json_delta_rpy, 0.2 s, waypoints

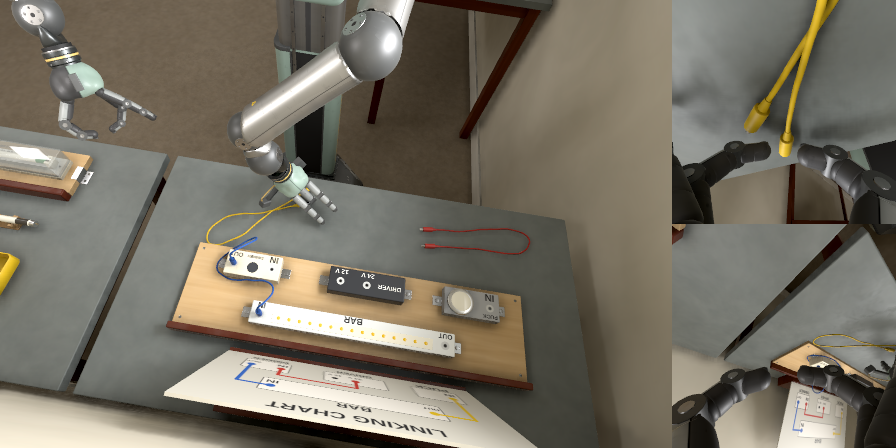R 477 -348 1063, 44 31 -84, -69 72 -10, 22, tips 0 -21 129, 23 103 129, 0 19 131, -23 103 129. L 416 81 872, -27 30 -91, -64 -76 -6, 22, tips 0 21 129, 23 -102 129, 0 -19 131, -23 -102 129. Base. Camera 937 195 1722, -46 -2 -89, -16 99 6

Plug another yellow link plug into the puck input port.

{"right": {"position": {"x": 0.0, "y": 0.1, "z": 0.1}, "thumb": {"thumb_x": 0.0, "thumb_y": -0.4, "thumb_z": -0.1}, "index": {"index_x": 0.0, "index_y": 0.5, "index_z": 0.3}, "middle": {"middle_x": 0.0, "middle_y": 0.1, "middle_z": -0.1}, "ring": {"ring_x": 0.0, "ring_y": -0.1, "ring_z": 0.2}}, "left": {"position": {"x": -0.8, "y": -0.2, "z": -10.7}, "rotation": {"roll": -0.1, "pitch": -0.1, "yaw": 0.0}, "thumb": {"thumb_x": 0.0, "thumb_y": 0.5, "thumb_z": 0.2}, "index": {"index_x": 0.0, "index_y": -0.1, "index_z": -0.1}, "middle": {"middle_x": 0.0, "middle_y": -0.1, "middle_z": -0.1}, "ring": {"ring_x": 0.0, "ring_y": -0.1, "ring_z": 0.2}}, "base": {"forward": 0.0, "left": -0.1, "turn_left": 0.0}}
